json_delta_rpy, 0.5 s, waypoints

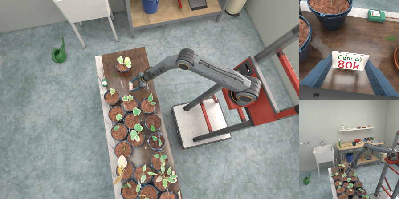R 705 -381 70, 66 -5 -75, -7 -100 1, 79. Camera 670 248 1543, -6 -30 -95, -98 22 -1

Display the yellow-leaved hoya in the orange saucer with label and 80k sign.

{"arm": {"position": {"x": -128.7, "y": -116.7, "z": 1.8}, "rotation": {"roll": 0.1, "pitch": 0.2, "yaw": 3.2}, "grip": 0.57}}
